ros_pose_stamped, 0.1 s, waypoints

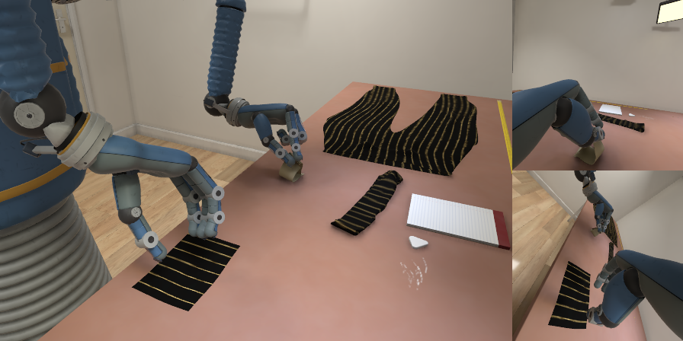R 568 16 99, 37 -7 -93, 29 96 4, 58, tips 27 33 198, 37 117 200, 7 117 199, -22 117 194. L 605 485 78, 67 -39 -63, -73 -50 -47, 0, tips 25 -56 199, 31 -82 200, 11 -71 106, -19 -67 95. Camera 952 -403 521, -42 78 -46, 88 47 0
right_pose: {position: {x: 0.5676, y: 0.0156, z: 0.0992}, orientation: {x: 0.146, y: 0.970, z: -0.007, w: 0.193}}
right_gripper: {position: 0.0582}
right_thumb: {thumb_x: 0.0266, thumb_y: 0.0326, thumb_z: 0.1984}
right_index: {index_x: 0.0368, index_y: 0.1167, index_z: 0.1995}
right_middle: {middle_x: 0.0074, middle_y: 0.1168, middle_z: 0.1993}
right_ring: {ring_x: -0.0219, ring_y: 0.1172, ring_z: 0.1937}
left_pose: {position: {x: 0.6047, y: 0.4848, z: 0.0785}, orientation: {x: -0.751, y: 0.501, z: -0.429, w: 0.028}}
left_gripper: {position: 0.0000}
left_thumb: {thumb_x: 0.0251, thumb_y: -0.0564, thumb_z: 0.1986}
left_index: {index_x: 0.0309, index_y: -0.0815, index_z: 0.1998}
left_middle: {middle_x: 0.0110, middle_y: -0.0711, middle_z: 0.1062}
left_ring: {ring_x: -0.0190, ring_y: -0.0673, ring_z: 0.0950}

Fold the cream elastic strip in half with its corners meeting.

right_pose: {position: {x: 0.5675, y: 0.0152, z: 0.0991}, orientation: {x: 0.145, y: 0.970, z: -0.008, w: 0.193}}
right_gripper: {position: 0.0579}
right_thumb: {thumb_x: 0.0266, thumb_y: 0.0324, thumb_z: 0.1984}
right_index: {index_x: 0.0368, index_y: 0.1166, index_z: 0.2000}
right_ring: {ring_x: -0.0219, ring_y: 0.1172, ring_z: 0.1938}
left_pose: {position: {x: 0.5927, y: 0.4652, z: 0.0566}, orientation: {x: -0.764, y: 0.452, z: -0.459, w: -0.040}}
left_thumb: {thumb_x: 0.0269, thumb_y: -0.0658, thumb_z: 0.1963}
left_index: {index_x: 0.0318, index_y: -0.0760, index_z: 0.1980}
left_middle: {middle_x: 0.0110, middle_y: -0.0711, middle_z: 0.1057}
left_ring: {ring_x: -0.0190, ring_y: -0.0673, ring_z: 0.0951}
